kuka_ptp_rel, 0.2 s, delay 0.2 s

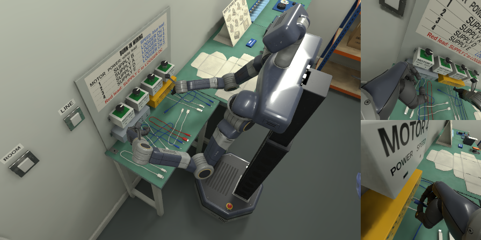R joints -9 37 -40 62 -16 -97 138, 570 -75 77, 43 10 -90, 3 -99 -10, 0, tips 18 36 106, 19 56 108, 6 45 62, -10 43 56, -22 42 51. L joints 65 38 -22 86 72 -99 26, 473 361 291, 9 -87 -48, -93 -25 26, 10, tips 17 -29 106, 18 -65 108, 6 -43 75, -10 -40 66, -21 -39 60. Torso joints 666. Base. Camera 17 817 1216, 28 -51 -81, -86 -51 2

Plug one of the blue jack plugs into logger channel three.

R: PTP_REL {A1 -0.09, A2 0.29, A3 -0.04, A4 -0.64, A5 -0.38, A6 0.88, A7 0.39}
R: SET_thumb({thumb_x 0.6, thumb_y 4.7, thumb_z -3.1})
R: SET_index({index_x 0.9, index_y -4.3, index_z -3.8})
L: PTP_REL {A1 -0.03, A2 0.04, A3 -0.01, A4 -0.11, A5 -0.01, A6 0.04, A7 -0.04}
L: GRIP(10.3)
